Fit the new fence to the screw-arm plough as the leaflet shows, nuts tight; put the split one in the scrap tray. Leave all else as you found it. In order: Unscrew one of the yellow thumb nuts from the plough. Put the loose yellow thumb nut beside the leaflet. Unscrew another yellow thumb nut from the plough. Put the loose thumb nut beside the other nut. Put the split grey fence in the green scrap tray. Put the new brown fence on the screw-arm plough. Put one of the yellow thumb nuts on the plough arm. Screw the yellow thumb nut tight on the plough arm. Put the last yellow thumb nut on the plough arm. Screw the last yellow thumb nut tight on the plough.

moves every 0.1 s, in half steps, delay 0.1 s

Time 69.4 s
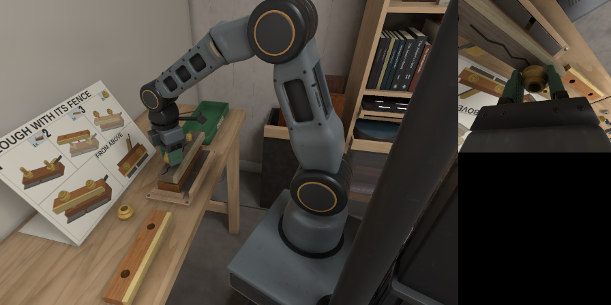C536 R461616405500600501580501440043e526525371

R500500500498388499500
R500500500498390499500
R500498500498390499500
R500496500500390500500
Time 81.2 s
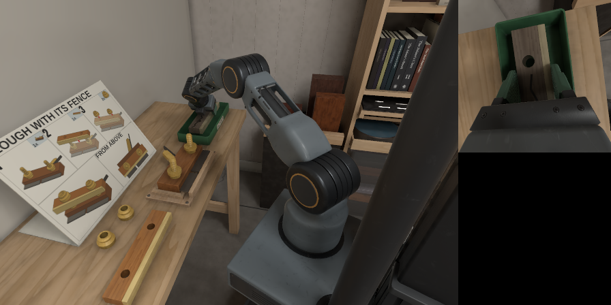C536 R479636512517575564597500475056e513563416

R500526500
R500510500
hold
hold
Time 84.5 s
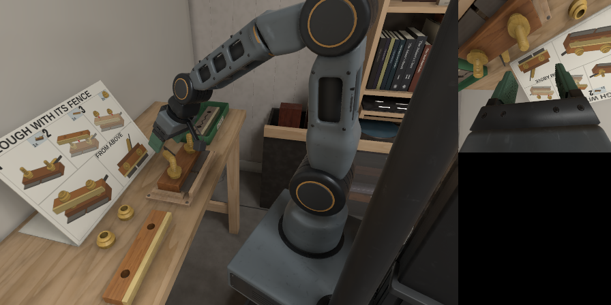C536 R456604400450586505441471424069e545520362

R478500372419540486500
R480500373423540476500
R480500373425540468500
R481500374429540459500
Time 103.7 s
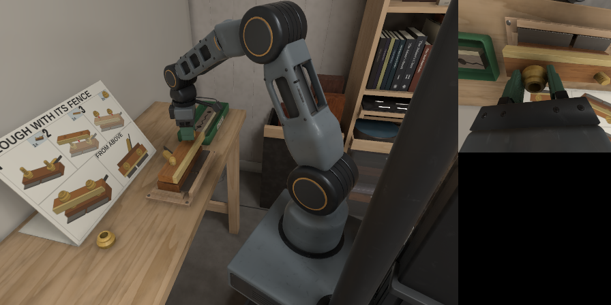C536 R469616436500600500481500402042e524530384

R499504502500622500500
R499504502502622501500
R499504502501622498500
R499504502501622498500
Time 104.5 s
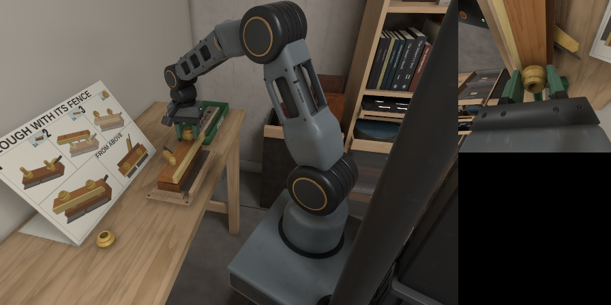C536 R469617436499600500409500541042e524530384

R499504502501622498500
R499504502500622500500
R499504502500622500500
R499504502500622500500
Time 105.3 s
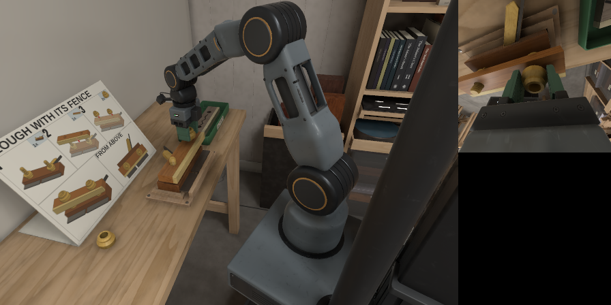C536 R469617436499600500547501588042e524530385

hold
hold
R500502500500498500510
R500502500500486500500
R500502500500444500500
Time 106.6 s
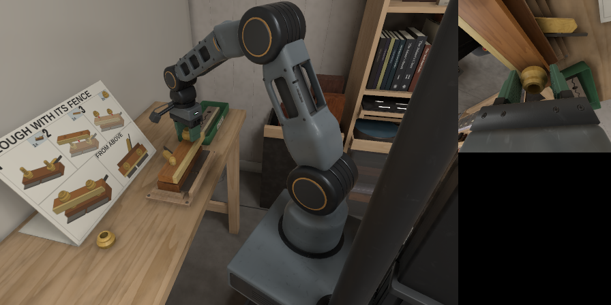C536 R469617436500600500411500545052e523530384

R502500501500380500500
R500500500500380500500
R498500499500380500500
R500500500500380500500
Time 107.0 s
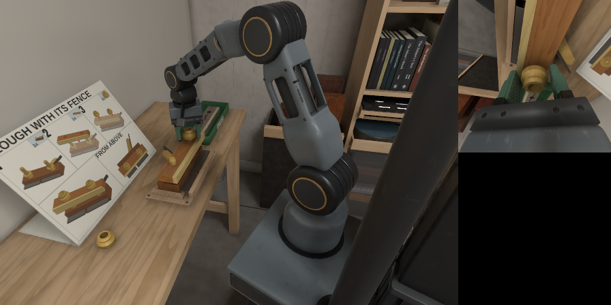C536 R469617436499600500409499459052e524530385

R500498500500380500500
R500498500500380500500
R500500500500380500500
R500500500500380500500
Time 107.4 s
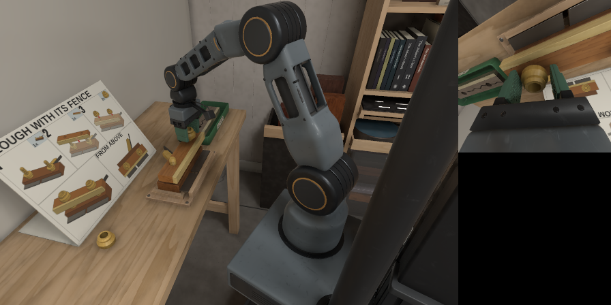C536 R469617436499600500475500403052e524530384

R500500500500380500500
R500500500500380500500
R500500500500380500500
R500500500500380500500
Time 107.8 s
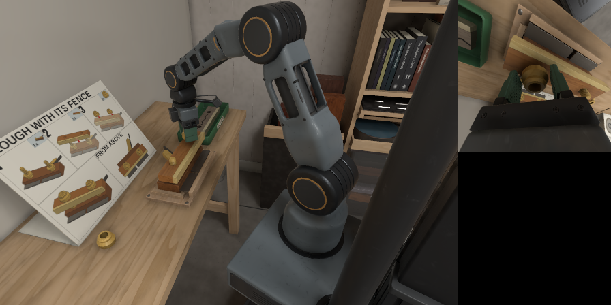C536 R469617436500600500559500419052e524530384

R500500500500380500500
R500500500500380500500
R500500500500378500500
R500500500500380500500
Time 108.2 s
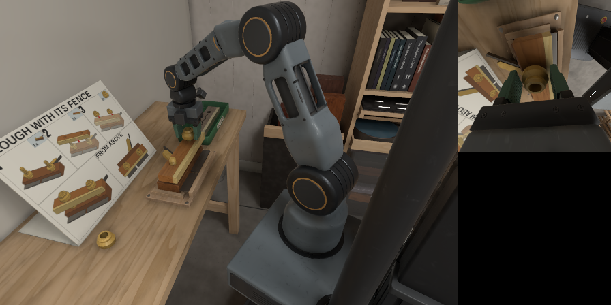C536 R469617436500600500600500507052e523530384

R500500500500388500500
R500500500500430500500
R502500501500474500500
hold
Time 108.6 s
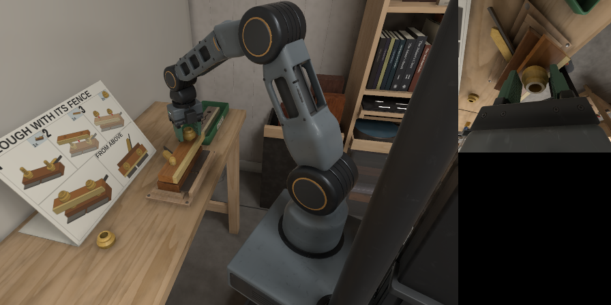C536 R469617436500600500582500557052e523530384

hold
R500498500500504500478
R500498500500516500500
R500500500500556500500
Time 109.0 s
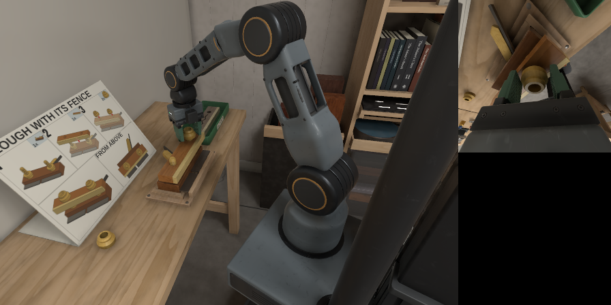C536 R469617436500600500583500555052e524530384

R500502500500596500500
R500502500500616500500
R500500500500620500500
R500500500500620500500
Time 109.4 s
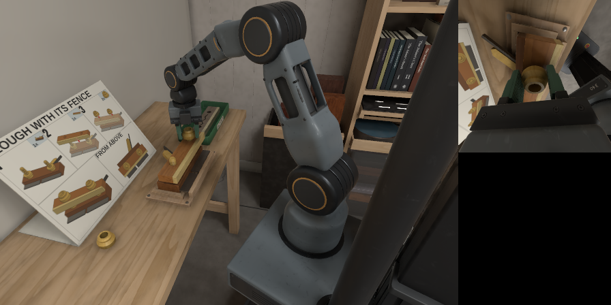C536 R469617436500600500597500477042e524530385

R498500499500622500500
R498500499500622500500
R497500501500620500500
R497500501500620500500
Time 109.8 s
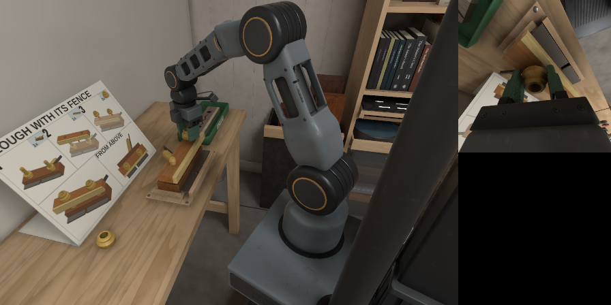C536 R469617436500600500553500415042e524530385

R499500502501622498500
R499500502501620498500
R499500502500620500500
R499502502500622500500
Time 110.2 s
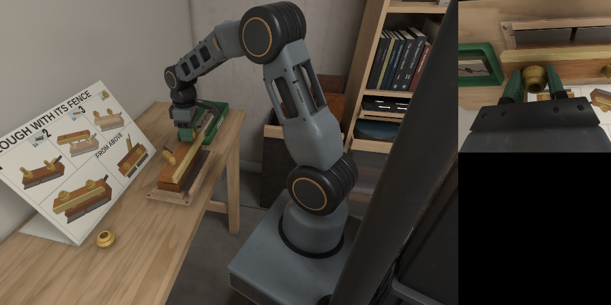C536 R469617436500600500467500406042e523530385

R499500502501622498500
R499500502501620498500
R499502502501620498500
R499502502500620500500
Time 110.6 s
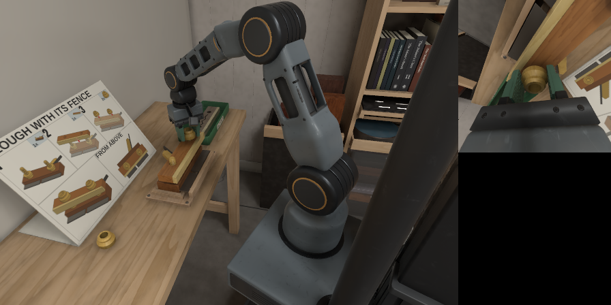C536 R469618436500600500406500467042e523530385

R501502503500620500500
R501502503499622497500
R501500503499622497500
R502502501498620499500
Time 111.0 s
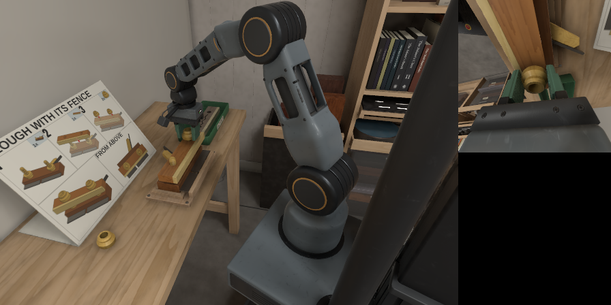C536 R469618436499600500416499554042e523530385

R502502501498620499500
R502500501499622497500
R500500500499622497500
R500500500498620499500
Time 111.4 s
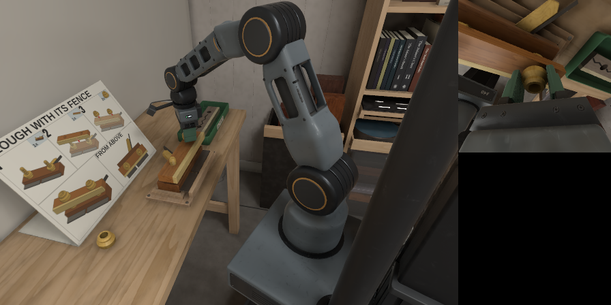C536 R469618436500600500489500599042e523530385

R500500500500612500500
R500500500498572499500
hold
R500500500500504500500
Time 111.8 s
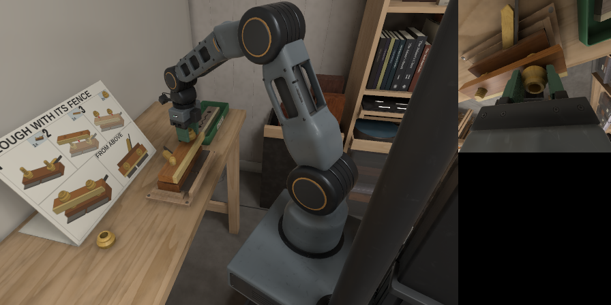C536 R469618436500600500551500586042e523530385

hold
hold
R500500500500496500510
R500500500500484500500
R500500500500444500500
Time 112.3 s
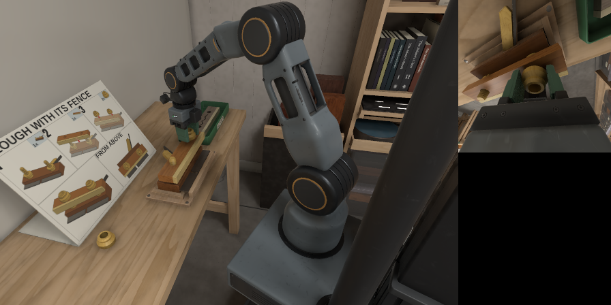C536 R469618436500600500550500587043e523530385

R500500500500404500500
R500500500499384502500
R500500500497380501500
R502500501500380500500
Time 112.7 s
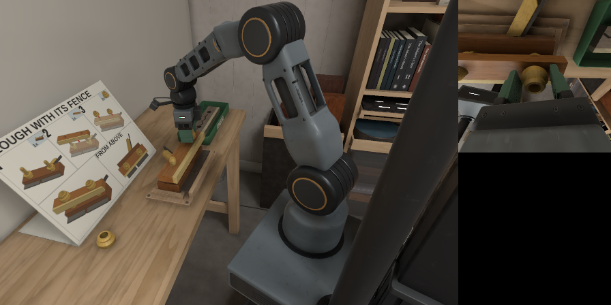C536 R469618436499600500482500598052e523530385

R500500500500380500500
R500500500500380500500
R500500500499378502500
R500500500499378502500
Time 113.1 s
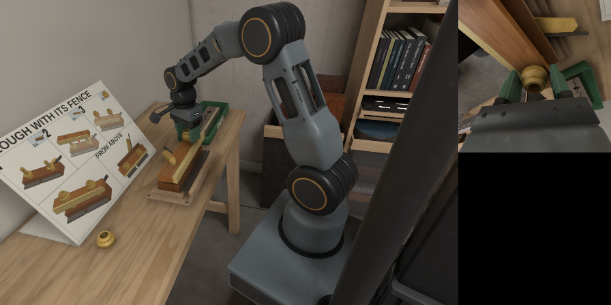C536 R469618436500600500412500547052e523530385

R500500500500380500500
R500500500500380500500
R500500500500378500500
R500500500500380500500
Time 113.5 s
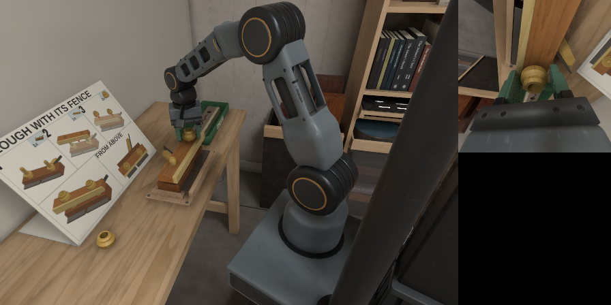C536 R469618436500600500413500450052e523530385

R500500500500380500500
R500500500500380500500
R500500500500380500500
R500500500500380500500
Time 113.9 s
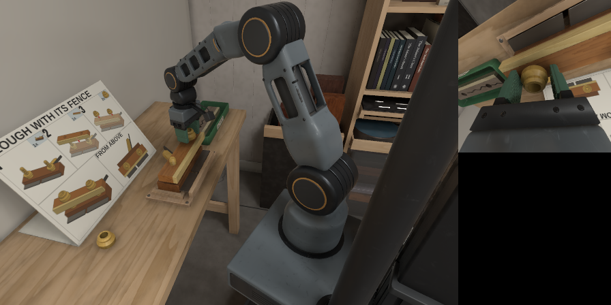C536 R469618436500600500485500401052e523530385

R500500500498380499500
R500500500498378499500
R500500500499378502500
R500498500499380502500
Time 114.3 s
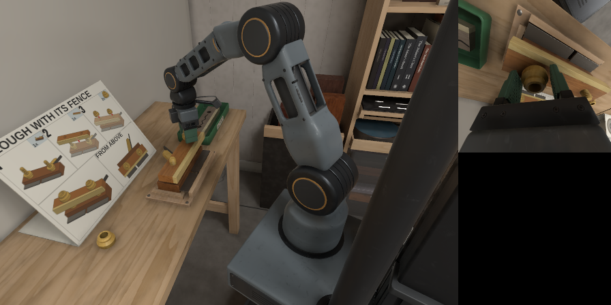C536 R469618436500600500559500419052e523530385

R502498501500380500500
R500500500500380500500
R500500500499380502500
R500500500499378502500
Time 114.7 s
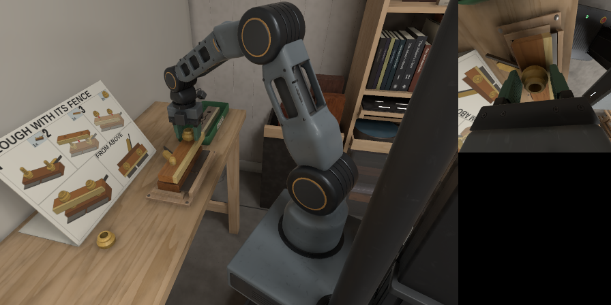C536 R469618436500600500600500495052e523530385

R500500500500386500500
R500500500500428500500
hold
hold
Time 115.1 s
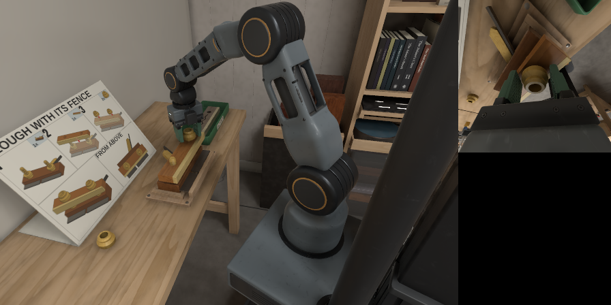C536 R469618436500600500582500557052e523530385

hold
R500500500500504500478
R500500500500516500500
R500500500500556500500
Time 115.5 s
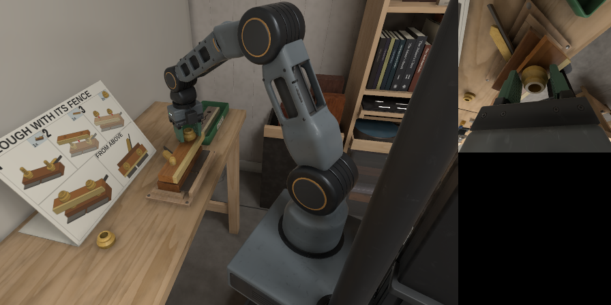C536 R469618437500600500583500555052e523530385

R500500500500596500500
R500500500501616498500
R500500500501620498500
R500500500501620498500
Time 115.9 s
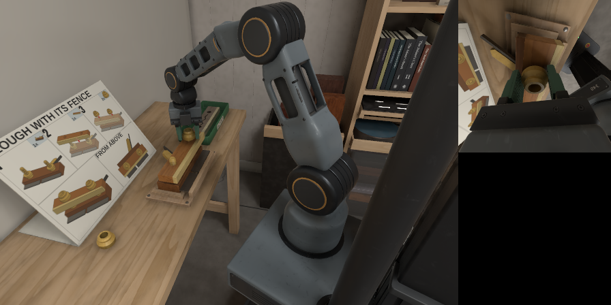C536 R469618437500600500599500488043e523530385

R500502500501620498500
R500502500501620498500
R500502500501622498500
R498500499500622500500
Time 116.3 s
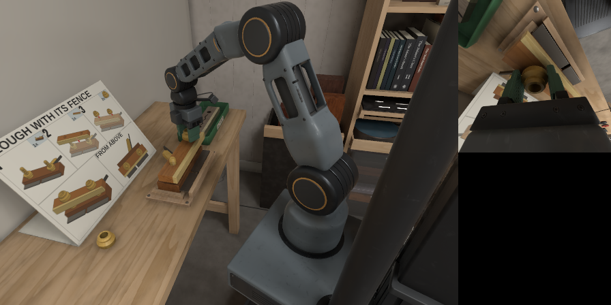C536 R469618436500600500553500415043e523530385

R498500499500620500500
R497500501500620500500
R499502502500622500500
R499502502500622500500
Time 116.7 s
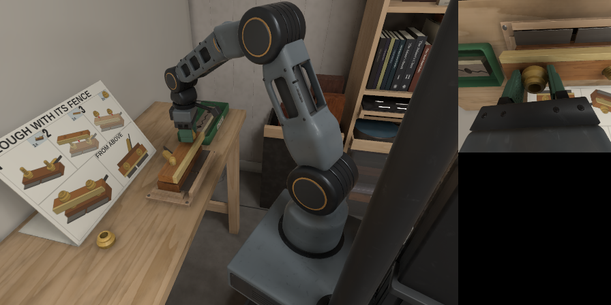C536 R469618436500600500467500406043e523530385

R499502502500620500500
R499502502500620500500
R499502502500622500500
R499502502501622498500
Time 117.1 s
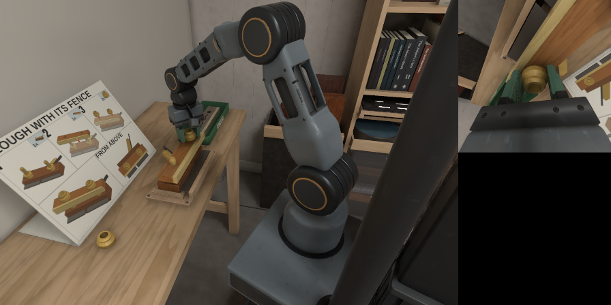C536 R469619436499600500402499478043e523530385

R499502502501620498500
R499502502500620500500
R500502500500622500500
R500502500499622497500
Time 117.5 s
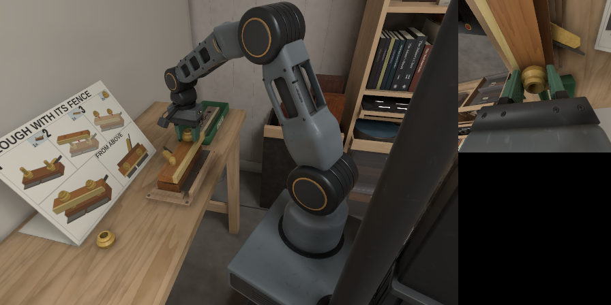C536 R469619436499600500415499553043e523530385

R500502500499620497500
R502502501500620500500
R502502501500620500500
R502502501498622499500
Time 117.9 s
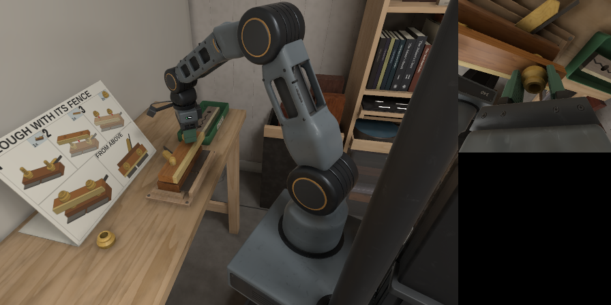C536 R469619436499600500489500599043e523530385

R500502500498614499500
R500500500500570500500
R500500500500526500500
hold
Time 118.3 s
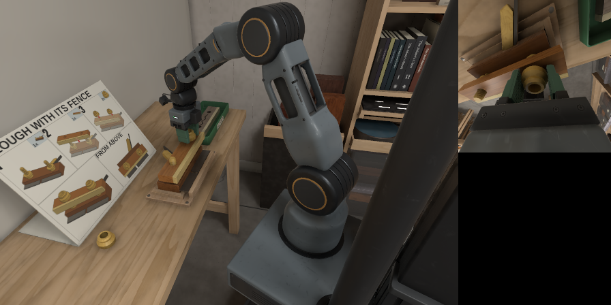C536 R469619436499600500551500586043e523530385

hold
R500500500500496500510
R500500500500484500500
R500500500500444500500
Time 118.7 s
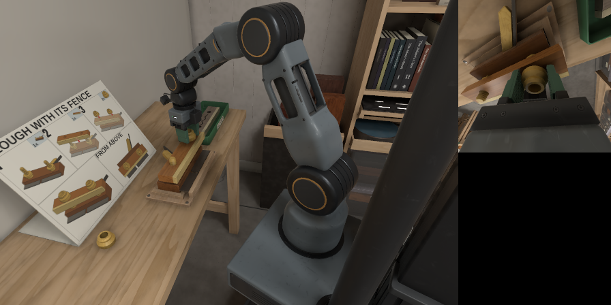C536 R469619436500600500550500587043e523530385

R500500500498404499500
R500500500498384499500
R500500500499380502500
R500500500499378502500
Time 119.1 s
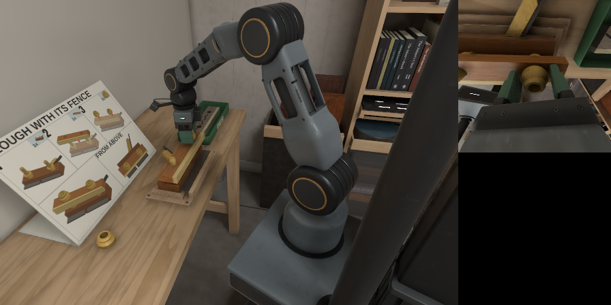C536 R469619436500600500482500598053e523530385

R502500501500380500500
R500500500500380500500
R500500500499380502500
R500500500499380502500
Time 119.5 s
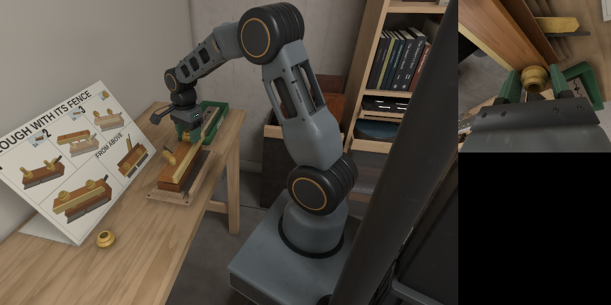C536 R469619436500600500412500547053e523530385

R500500500500378500500
R500500500500378500500
R500500500500380500500
R500500500500380500500
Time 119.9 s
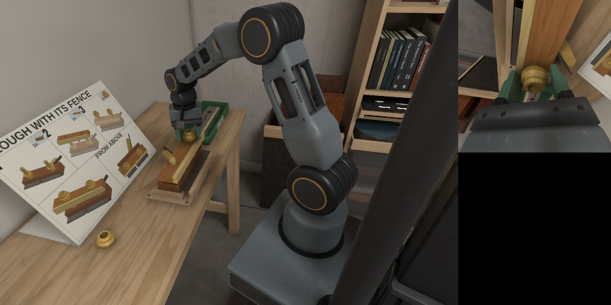C536 R469619436500600500408500460053e523530385

R500500500500378500500
R500500500500380500500
R500500500500380500500
R500500500498380499500
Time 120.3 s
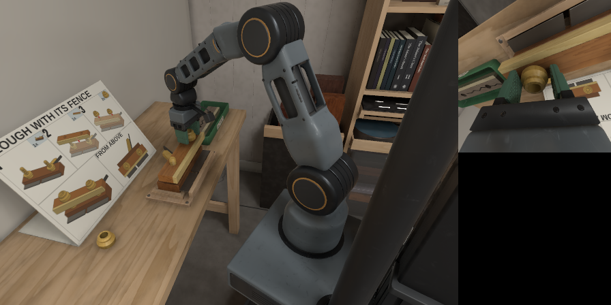C536 R469619436500600500473500404053e523530385

R500500500498380499500
R500500500499380502500
R500500500499378502500
R500498500500378500500
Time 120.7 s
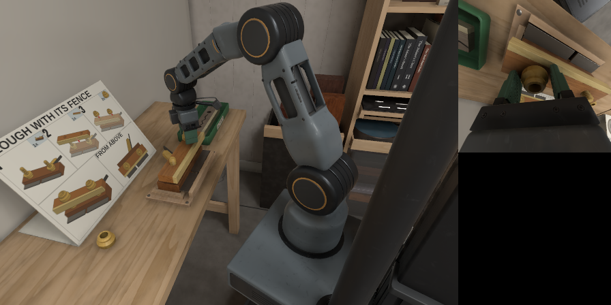C536 R469619436500600500568500426053e523530385

R500500500500380500500
R500500500499380502500
R502500501499380502500
R500500500500380500500
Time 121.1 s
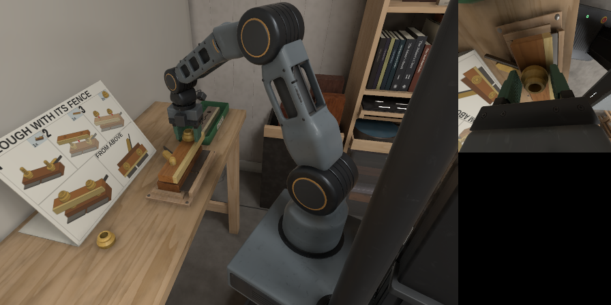C536 R469619436500600499600500495053e523530385

R500500500500388500500
R500500500500430500500
R500500500500474500500
R500500500
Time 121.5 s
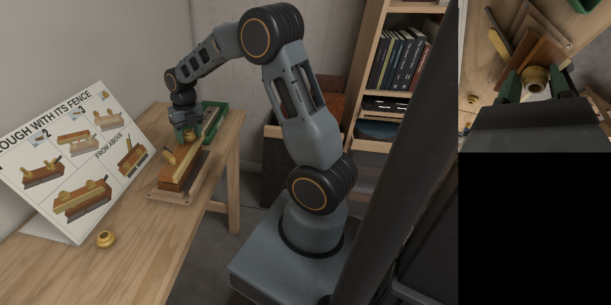C536 R469619436500600500582500557053e523530385

hold
R500500500500500500477
R500500500500504500500
R500500500500516500500
R500500500500556500500
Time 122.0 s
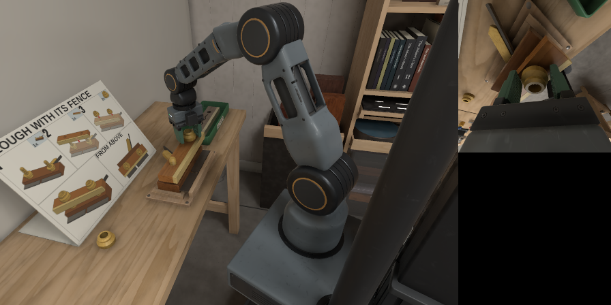C536 R469619436500600500583500555044e523530385

R500500500502596501500
R500500500502616501500
R500500500500620500500
R500500500500622500500
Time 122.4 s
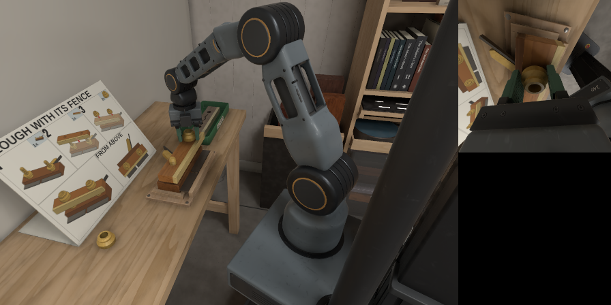C536 R469619436500600500597500478043e523530385

R500500500500622500500
R500500500500622500500
R500500500500620500500
R500500500500620500500
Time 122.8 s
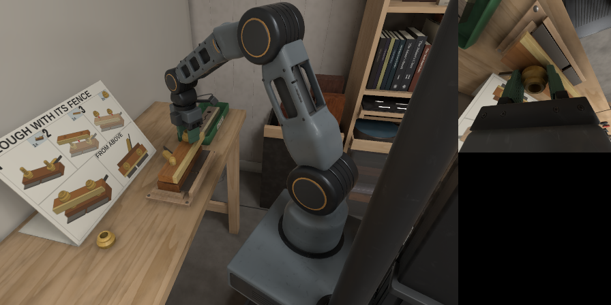C536 R469619436499600500553500415043e523530385

R500498500501620498500
R500498500501620498500
R500498500500622500500
R500498500500622500500
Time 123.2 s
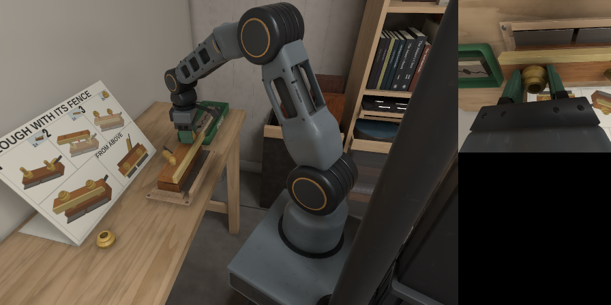C536 R469619436500600500456500410043e523530385

R500498500500620500500
R500498500500620500500
R500498500501620498500
R500498500501622498500
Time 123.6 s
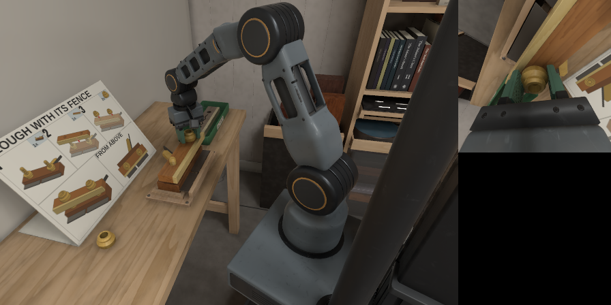C536 R469620436499600500403499478043e523530385

R500498500501622498500
R500498500500622500500
R500498500500620500500
R500498500501620498500
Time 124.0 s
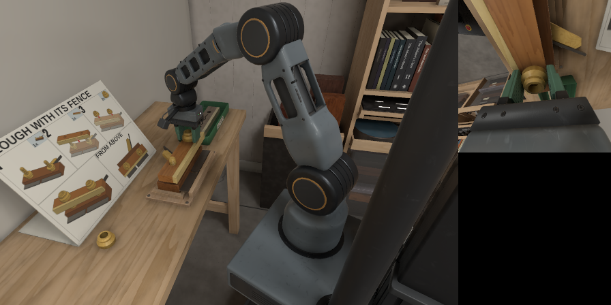C536 R469620436499600500416499554043e523530385

R500498500499620497500
R500498500500622500500
R500498500500622500500
R500498500500620500500
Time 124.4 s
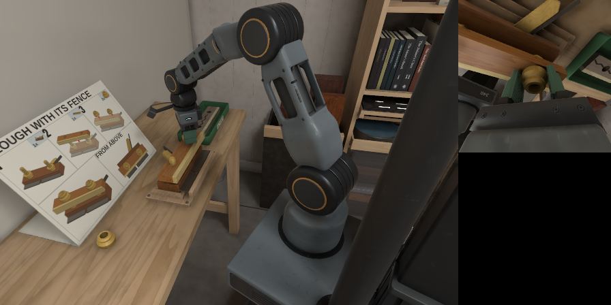C536 R469620436499600500489500599043e523530385

R500498500500612500500
R500498500500572500500
hold
R500498500498504499500
